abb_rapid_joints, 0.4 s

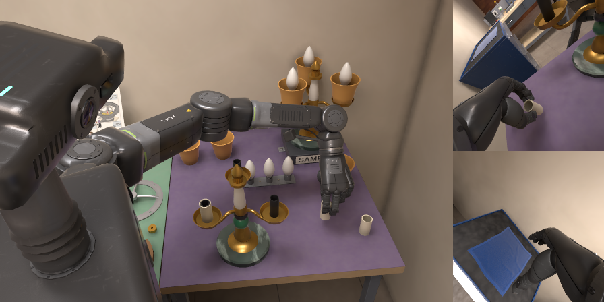R joints 18 108 19 88 107 -90 3, 341 -519 509, 0 0 -100, 100 0 0, 96, tips 15 -12 123, 21 106 124, 4 106 125, -13 107 122, -28 104 102. L joints 76 35 -89 50 123 -83 -101, 524 241 77, 0 0 -100, 34 94 0, 21, tips 15 -29 124, 24 -64 125, 7 -65 125, -10 -40 59, -21 -39 54. Torso joints 378. Base. Camera 91 -308 811, 24 74 -62, 93 -37 -8
T_ROB_R: MoveAbsJ [18.1,108.4,18.9,87.5,107.4,-89.6,3.5], vmax, fine, tool0;
T_ROB_R: g_MoveTo 96.0;
T_ROB_R: Set_thumb [14.9,-12.0,123.1];
T_ROB_R: Set_index [21.1,105.6,124.2];
T_ROB_R: Set_middle [3.9,106.3,125.3];
T_ROB_R: Set_ring [-12.6,106.7,121.6];
T_ROB_R: Set_little [-28.2,104.4,102.2];
T_ROB_L: MoveAbsJ [76.0,34.8,-88.7,49.5,122.6,-82.6,-101.3], vmax, fine, tool0;
T_ROB_L: g_MoveTo 21.0;
T_ROB_L: Set_thumb [15.0,-28.7,124.3];
T_ROB_L: Set_index [23.8,-64.4,125.3];
T_ROB_L: Set_middle [6.5,-65.0,125.0];
T_ROB_L: Set_ring [-9.6,-40.0,59.3];
T_ROB_L: Set_little [-21.0,-39.1,54.0];
Set_torso [377.9];
Set_base [0.0,0.0,0.0];

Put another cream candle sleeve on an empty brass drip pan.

T_ROB_R: MoveAbsJ [18.0,108.5,19.0,87.4,107.5,-89.6,3.4], vmax, fine, tool0;
T_ROB_L: MoveAbsJ [82.4,52.5,-88.2,75.3,123.8,-80.4,-86.2], vmax, fine, tool0;
T_ROB_L: g_MoveTo 6.1;
T_ROB_L: Set_thumb [15.1,-34.4,123.1];
T_ROB_L: Set_index [23.4,-62.1,124.8];
T_ROB_L: Set_middle [6.4,-61.4,123.9];
T_ROB_L: Set_ring [-10.6,-41.8,57.4];
T_ROB_L: Set_little [-21.0,-40.1,52.5];
Set_base [0.1,0.0,0.0];
